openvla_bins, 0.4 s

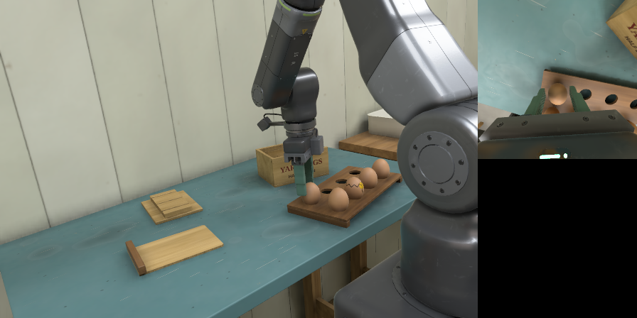R 151 60 895, 13 95 29, 43 -32 84, 48. Base. Camera 405, -11 -95 -30

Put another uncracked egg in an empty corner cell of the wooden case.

128 128 128 127 126 127 88 128 128 128
